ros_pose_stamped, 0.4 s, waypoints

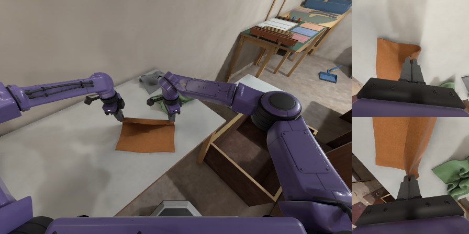R 529 21 909, 0 0 -100, 92 38 1, 5. L 534 280 910, 0 0 -100, 100 0 0, 6. Base. Head 0 52. Camera 126 0 1427, 62 0 -78, 0 -100 0
right_pose: {position: {x: 0.5290, y: 0.0206, z: 0.9094}, orientation: {x: 0.556, y: 0.831, z: 0.003, w: 0.001}}
right_gripper: {position: 0.0051}
left_pose: {position: {x: 0.5343, y: 0.2796, z: 0.9097}, orientation: {x: 0.706, y: 0.708, z: 0.000, w: 0.000}}
left_gripper: {position: 0.0058}
base: {forward: 0.0000, left: 0.0000, turn_left: 0.000}
head: {pan: -0.001, tilt: 0.901}

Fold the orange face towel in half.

right_pose: {position: {x: 0.4871, y: 0.0199, z: 0.8764}, orientation: {x: 0.556, y: 0.831, z: 0.002, w: -0.001}}
right_gripper: {position: 0.0070}
left_pose: {position: {x: 0.4950, y: 0.2793, z: 0.8766}, orientation: {x: 0.706, y: 0.708, z: 0.010, w: 0.010}}
left_gripper: {position: 0.0073}
base: {forward: 0.0002, left: 0.0000, turn_left: 0.000}
head: {pan: 0.000, tilt: 0.901}
